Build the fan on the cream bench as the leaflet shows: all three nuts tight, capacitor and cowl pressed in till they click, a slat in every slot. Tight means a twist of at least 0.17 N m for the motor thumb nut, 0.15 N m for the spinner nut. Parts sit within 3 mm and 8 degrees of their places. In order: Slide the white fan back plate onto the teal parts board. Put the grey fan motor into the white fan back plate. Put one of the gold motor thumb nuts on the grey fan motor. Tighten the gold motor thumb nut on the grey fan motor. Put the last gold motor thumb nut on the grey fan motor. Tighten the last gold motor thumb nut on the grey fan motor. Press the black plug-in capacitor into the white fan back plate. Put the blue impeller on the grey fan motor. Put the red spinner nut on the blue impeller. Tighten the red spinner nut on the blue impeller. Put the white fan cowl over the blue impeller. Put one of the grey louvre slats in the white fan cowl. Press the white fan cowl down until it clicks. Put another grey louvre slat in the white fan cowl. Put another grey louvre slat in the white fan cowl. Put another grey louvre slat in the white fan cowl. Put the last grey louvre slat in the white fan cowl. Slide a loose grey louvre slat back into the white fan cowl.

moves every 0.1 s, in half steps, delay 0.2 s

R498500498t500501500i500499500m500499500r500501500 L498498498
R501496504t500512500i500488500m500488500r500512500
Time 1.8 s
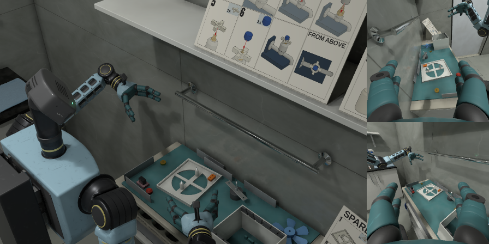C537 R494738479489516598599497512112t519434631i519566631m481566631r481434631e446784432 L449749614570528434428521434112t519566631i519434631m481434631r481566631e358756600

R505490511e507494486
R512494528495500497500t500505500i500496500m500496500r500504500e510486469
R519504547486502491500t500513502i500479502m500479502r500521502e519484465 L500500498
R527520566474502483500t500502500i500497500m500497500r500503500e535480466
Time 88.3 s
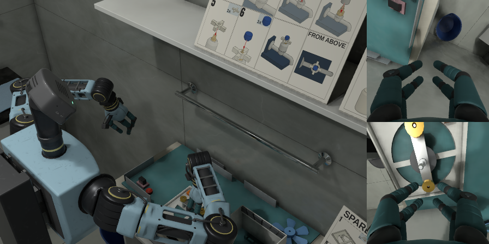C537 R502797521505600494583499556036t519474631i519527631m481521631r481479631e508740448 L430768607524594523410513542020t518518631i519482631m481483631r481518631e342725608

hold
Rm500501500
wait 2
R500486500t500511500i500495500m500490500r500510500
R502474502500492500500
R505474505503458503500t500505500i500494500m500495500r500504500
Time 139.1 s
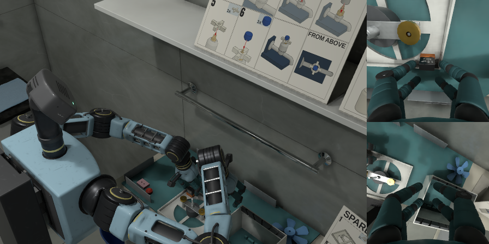C537 R523768509528594518590481461019t518483631i519518631m481517631r481483631e503728424 L493801558521596517428504569039t518527631i519472631m481476631r481524631e412743582

R502482500502504500500t500486500i500513500m500514500r500486500 L496480499m500499500
R516482498504510499500 L485468499497494497500
R538494496505518497500 L469460499492482493500
R565512496509528496500 L447460500487466488500
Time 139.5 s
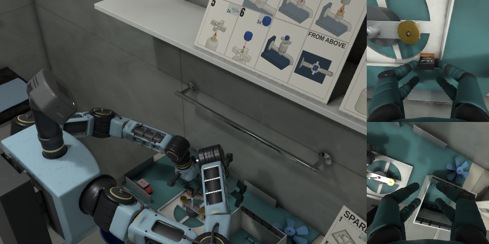C537 R524767509528594518589481459040t518472631i519528631m481527631r481472631e503727424 L493800558521596517428504569036t519526631i519474631m481475631r481526631e412742583

R591530496514540497500 L429466501480452484500
R612538496518552500500 L415472504476442483500
R628542496523562503500 L411474507470434484500
R634548495524564505500 L410476510466430487500e420526544
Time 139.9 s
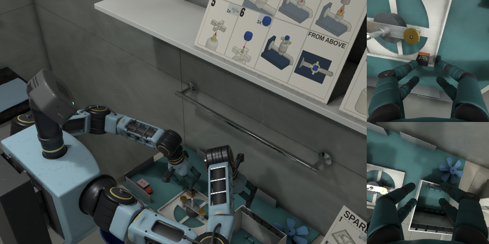C537 R535769509532593519581483444046t518469631i519531631m481531631r481469631e503729425 L484793558525596514417514553036t519526631i519474631m481474631r481526631e403744591

R634560493523562509500 L412478509465428491500
R623574489518550508500 L412484509464428496500
R608584488513532505500 L414488509464428502500
R586586489506516501500 L412496509465428508500
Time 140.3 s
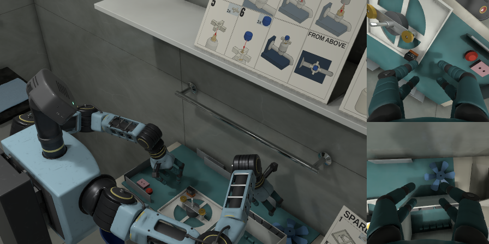C537 R557777508533592518557495418046t518469631i519531631m481531631r481469631e505733431 L470789559529595507405528514036t519526631i519474631m481474631r481526631e390749597

R566580492 L412502509464428514500
R544568494 L412508509467430518500
R526552498 L414514511470432521500
R513536501 L420518508474440522500
